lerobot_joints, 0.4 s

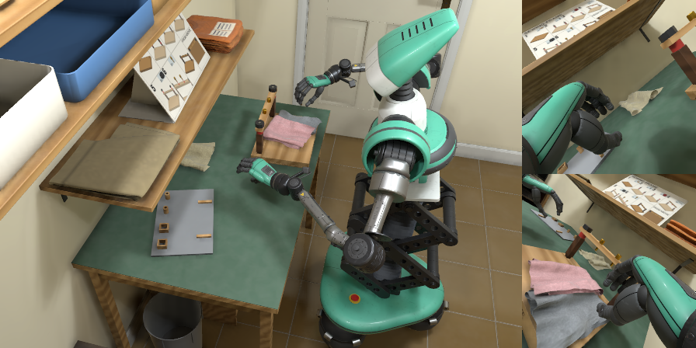R joints -52 59 49 123 -42 34 104, 421 -324 122, 43 38 -82, 62 53 58, 29, tips 15 25 124, 21 69 125, 4 69 125, -12 70 122, -27 71 109. L joints 18 61 -34 127 -21 -24 74, 530 138 107, 64 -29 -71, -64 30 -71, 39, tips 15 -20 124, 21 -74 125, 4 -74 125, -13 -74 121, -28 -77 109. Torso joints 196. Base. Camera 177 1383 1286, 18 -72 -67, -97 -25 0
{"right_j1.pos": -52.5, "right_j2.pos": 59.1, "right_j3.pos": 48.7, "right_j4.pos": 122.6, "right_j5.pos": -42.3, "right_j6.pos": 33.8, "right_j7.pos": 104.2, "right_grip.pos": 31, "right_thumb_x.pos": 15.1, "right_thumb_y.pos": 24.6, "right_thumb_z.pos": 124.3, "right_index_x.pos": 21.0, "right_index_y.pos": 68.7, "right_index_z.pos": 125.3, "right_middle_x.pos": 4.1, "right_middle_y.pos": 69.2, "right_middle_z.pos": 125.3, "right_ring_x.pos": -12.3, "right_ring_y.pos": 69.6, "right_ring_z.pos": 121.7, "right_little_x.pos": -27.5, "right_little_y.pos": 71.4, "right_little_z.pos": 108.9, "left_j1.pos": 17.7, "left_j2.pos": 60.6, "left_j3.pos": -34.4, "left_j4.pos": 126.9, "left_j5.pos": -21.3, "left_j6.pos": -24.2, "left_j7.pos": 74.1, "left_grip.pos": 41, "left_thumb_x.pos": 14.9, "left_thumb_y.pos": -20.2, "left_thumb_z.pos": 124.0, "left_index_x.pos": 20.9, "left_index_y.pos": -74.1, "left_index_z.pos": 125.2, "left_middle_x.pos": 3.8, "left_middle_y.pos": -74.1, "left_middle_z.pos": 125.2, "left_ring_x.pos": -12.7, "left_ring_y.pos": -74.4, "left_ring_z.pos": 121.4, "left_little_x.pos": -27.8, "left_little_y.pos": -76.7, "left_little_z.pos": 109.3, "t1.pos": 196.4, "forward.pos": 0.0, "left.pos": 0.0, "turn_left.pos": 0.0}

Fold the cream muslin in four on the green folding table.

{"right_j1.pos": -52.4, "right_j2.pos": 58.7, "right_j3.pos": 48.7, "right_j4.pos": 122.5, "right_j5.pos": -42.2, "right_j6.pos": 34.1, "right_j7.pos": 103.9, "right_grip.pos": 31, "right_thumb_x.pos": 15.0, "right_thumb_y.pos": 24.1, "right_thumb_z.pos": 124.3, "right_index_x.pos": 21.0, "right_index_y.pos": 68.6, "right_index_z.pos": 125.3, "right_middle_x.pos": 4.0, "right_middle_y.pos": 69.6, "right_middle_z.pos": 125.2, "right_ring_x.pos": -12.3, "right_ring_y.pos": 69.9, "right_ring_z.pos": 121.7, "right_little_x.pos": -27.4, "right_little_y.pos": 71.4, "right_little_z.pos": 108.9, "left_j1.pos": 17.7, "left_j2.pos": 60.6, "left_j3.pos": -34.5, "left_j4.pos": 127.2, "left_j5.pos": -21.4, "left_j6.pos": -24.6, "left_j7.pos": 73.9, "left_grip.pos": 40, "left_thumb_x.pos": 15.0, "left_thumb_y.pos": -20.5, "left_thumb_z.pos": 124.0, "left_index_x.pos": 20.9, "left_index_y.pos": -74.2, "left_index_z.pos": 125.1, "left_middle_x.pos": 3.8, "left_middle_y.pos": -74.2, "left_middle_z.pos": 125.1, "left_ring_x.pos": -12.7, "left_ring_y.pos": -73.9, "left_ring_z.pos": 121.3, "left_little_x.pos": -27.8, "left_little_y.pos": -76.9, "left_little_z.pos": 109.3, "t1.pos": 196.5, "forward.pos": 13.4, "left.pos": 17.6, "turn_left.pos": 0.0}
